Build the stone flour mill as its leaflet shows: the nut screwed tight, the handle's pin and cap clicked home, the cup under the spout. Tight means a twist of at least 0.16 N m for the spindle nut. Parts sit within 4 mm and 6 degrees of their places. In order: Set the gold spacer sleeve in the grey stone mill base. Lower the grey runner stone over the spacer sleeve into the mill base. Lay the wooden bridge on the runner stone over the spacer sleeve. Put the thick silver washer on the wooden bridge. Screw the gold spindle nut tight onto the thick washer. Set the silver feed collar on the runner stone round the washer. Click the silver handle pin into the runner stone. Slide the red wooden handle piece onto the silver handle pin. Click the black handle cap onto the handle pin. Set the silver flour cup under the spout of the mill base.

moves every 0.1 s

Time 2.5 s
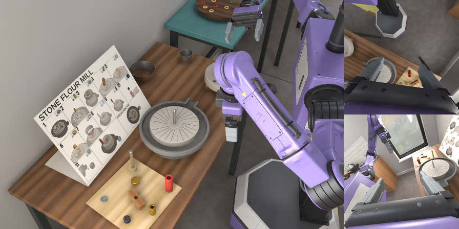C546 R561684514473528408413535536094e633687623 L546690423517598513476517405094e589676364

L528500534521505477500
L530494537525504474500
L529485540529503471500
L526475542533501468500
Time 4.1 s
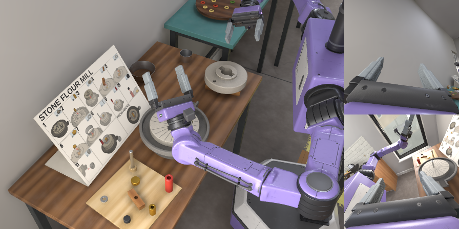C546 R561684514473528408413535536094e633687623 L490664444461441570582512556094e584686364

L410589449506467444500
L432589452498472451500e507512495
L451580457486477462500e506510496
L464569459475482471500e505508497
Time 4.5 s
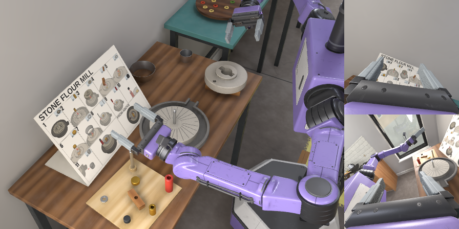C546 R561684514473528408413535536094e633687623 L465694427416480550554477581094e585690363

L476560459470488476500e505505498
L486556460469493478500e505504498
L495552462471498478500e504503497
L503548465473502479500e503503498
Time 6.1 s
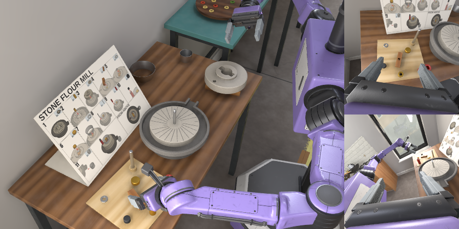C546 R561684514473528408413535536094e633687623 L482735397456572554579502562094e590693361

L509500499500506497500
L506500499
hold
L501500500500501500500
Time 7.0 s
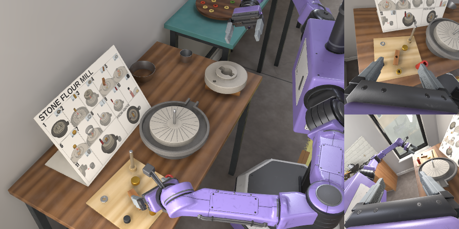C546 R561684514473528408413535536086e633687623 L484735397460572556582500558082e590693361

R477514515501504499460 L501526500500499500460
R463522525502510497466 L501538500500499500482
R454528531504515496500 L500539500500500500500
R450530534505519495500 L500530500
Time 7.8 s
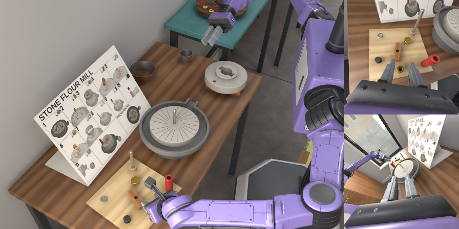C546 R531702534446538425436538566022e629688623 L485750397460572556581500558036e589694362

R450533537505521494500
R450533537505521494500
R451532537505522495500
R451533537506522495500
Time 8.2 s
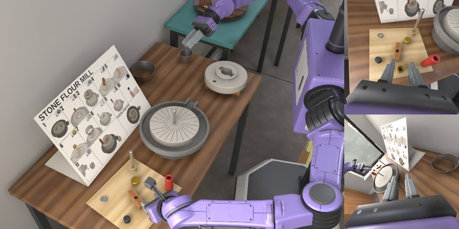C546 R513714547432547444458538582022e622687621 L485750397460572556581500558036e589694362

R452534537506522495500e471496491
R452534537505522495500e468500489
R452535537505522495500e466501487
R453535536505522495500e463503484
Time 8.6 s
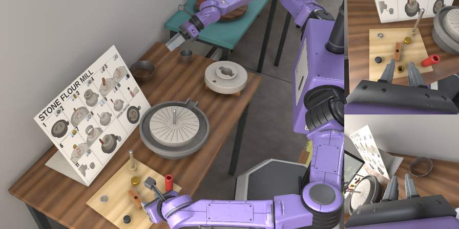C546 R495727561423555466484534593022e611686618 L485750397460572556581500558036e589694362

R454535536505522495500e463504482
R456538535505522495500e462507479
R457539535505521495500e461512476
R463539530505519496500e465515476
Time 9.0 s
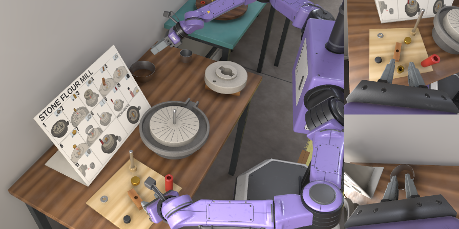C546 R479741574422562490511528595022e597688610 L485750397460572556581500558036e589694362

R472536523504515497500e471514478
R483526514503509498500
R492513507501505499500
hold
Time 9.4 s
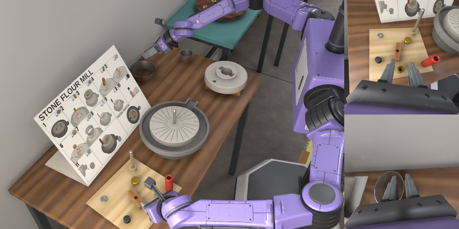C546 R471751580424564503524524594022e589692604 L484750397460572556581500558036e589693362

hold
hold
L501509501
L501518502
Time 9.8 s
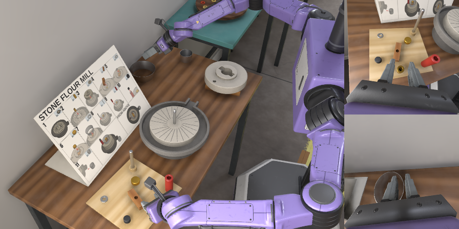C546 R471751580423564504525524594022e589692604 L485751397460572556581500558036e589693362

L501525501
L500524500
L500517500
hold
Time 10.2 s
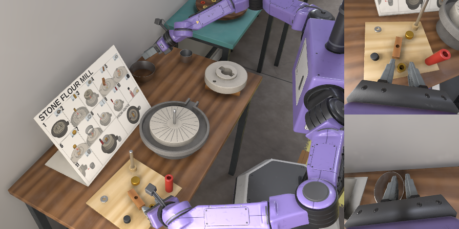C546 R471751580423564504525524594022e589692604 L485759397460572556581500558036e586693362

hold
L500500500500500500464
hold
hold
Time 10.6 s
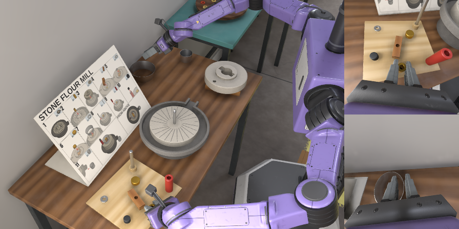C546 R471751580423564504525524594022e589692604 L485760397460572556581500558020e586693363

hold
L500498500
L500487500
L500474502
L502465510500498500500
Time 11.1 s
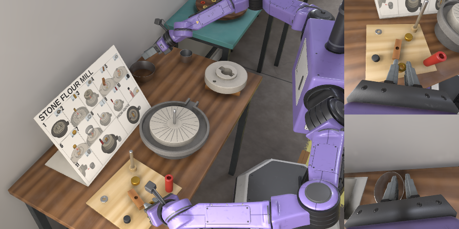C546 R471751580423564504525524594022e589692604 L485754398460572556581500558020e588693362

L505463520500496500500
L507463533500493500500
L509465542500491500500
L510467548500489500500
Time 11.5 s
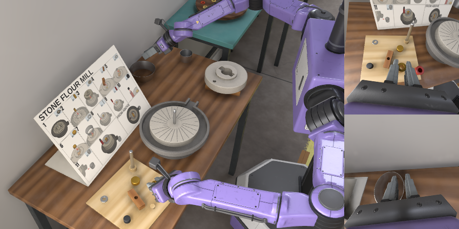C546 R471751580423564504525524594022e589692604 L487741410455573552576500565020e593696360

L511469550501488500500
L511470551501488500500
L511472552501488500500
L511473553500489500500
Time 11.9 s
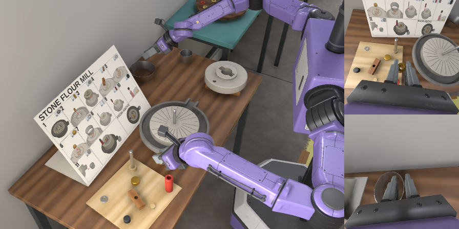C546 R471751580423564504525524594022e589692604 L491731429447572545565500576020e593695360

L512475553500488500500
L512477553500488500500
L512478554501488500500
L512479554501489500500
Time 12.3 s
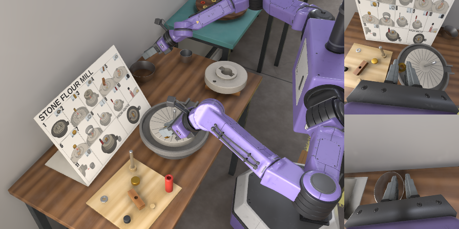C546 R471751580423564504525524594022e589692604 L496722448441572536553500585020e584686364

L512481554501488500500
L512485554500488500500e463463531
L512490552500489500500
L510499543501492500500
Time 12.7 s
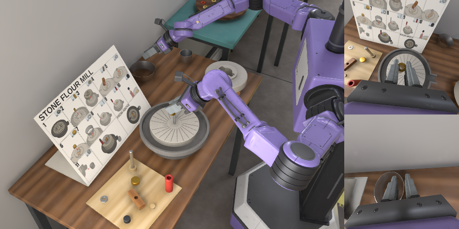C546 R471751580423564504525524594022e589692604 L500717468437573528541500591020e571672374

L508505532501494500500
L505507518
hold
hold
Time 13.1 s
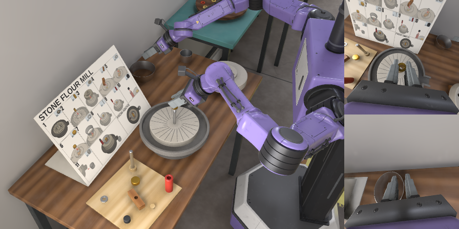C546 R471751580423564504525524594022e589692604 L502719474436572526537500593020e565668382

hold
L499505501
L499512503
L499516502
L500515501
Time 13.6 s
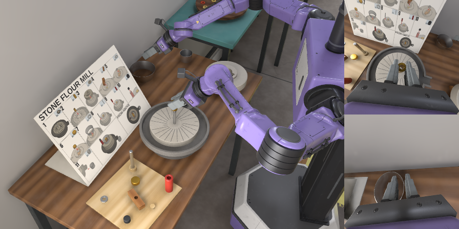C546 R471751580423564504525524594022e589692604 L501723475436572526537500593020e564669382

L501512500
L501510500
hold
hold
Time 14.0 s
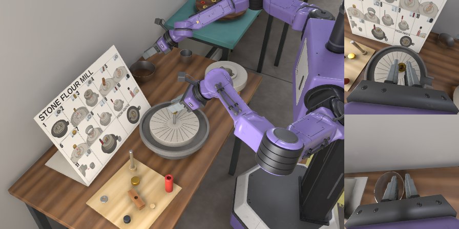C546 R471751580423564504525524594022e589692604 L501725475435572526537500593020e563670383

hold
L501501500
L501498500
L501501500
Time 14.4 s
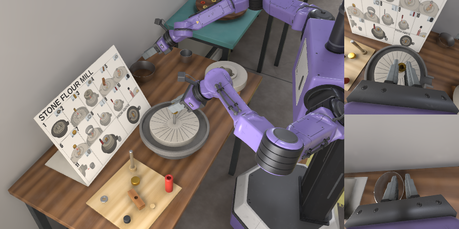C546 R471751580423564504525524594022e589693604 L502725475436572526537499593020e563670383

L500503500
L500505499
hold
L500501500
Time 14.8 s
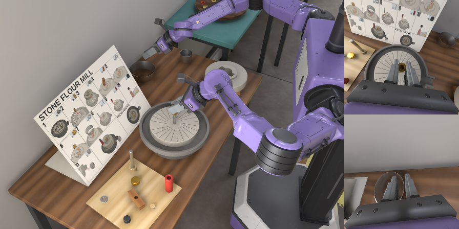C546 R471751580423564504525524594022e589692604 L501727475436572526537499593020e563670383

hold
hold
L500511500
L500523500
L500531500
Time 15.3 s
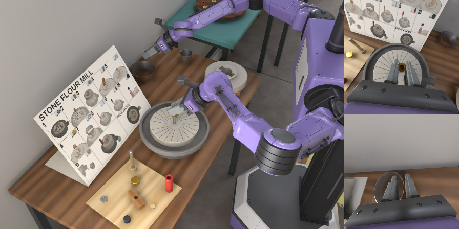C546 R471751580423564504525524594022e589692604 L501730475436572526537499593020e562671383

L500530500
L500523500
L500516500
hold
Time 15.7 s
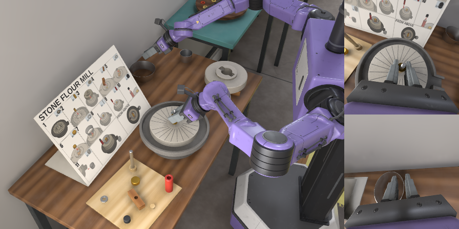C546 R471751580423564504525524594022e589692604 L501740475436572526537499593020e560674384

hold
L501501500500499500500
hold
hold
